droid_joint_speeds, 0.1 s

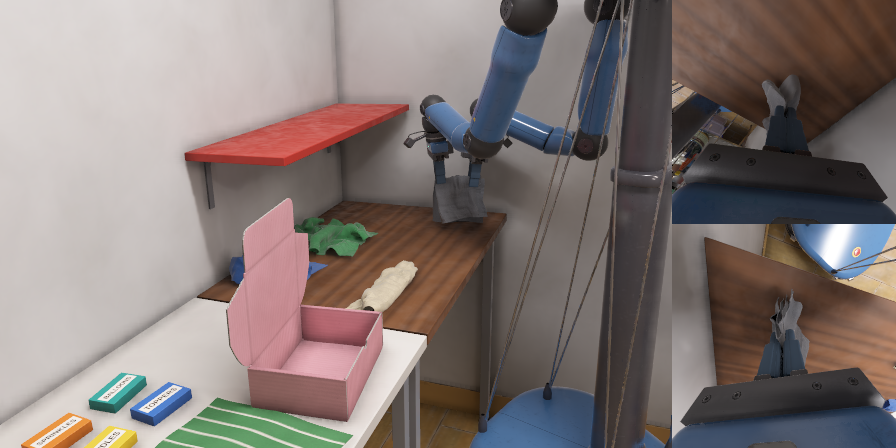R joints -11 -3 114 4 -106 -33, 420 -138 141, 8 8 -99, -71 71 0, 7. L joints -32 25 80 6 -106 -102, 492 -66 157, -7 -7 -99, 71 -71 0, 4. Torso joints 782. Base. Camera -588 1535 642, 66 -69 -31, -73 -68 -5

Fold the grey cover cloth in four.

[0.05, 0.09, -0.08, 0.01, -0.03, -0.65, 0.95, 0.03, -0.16, 0.27, 0.02, 0.01, 0.55, 0.97, 0.000, 0.000, 0.000, 0.00]
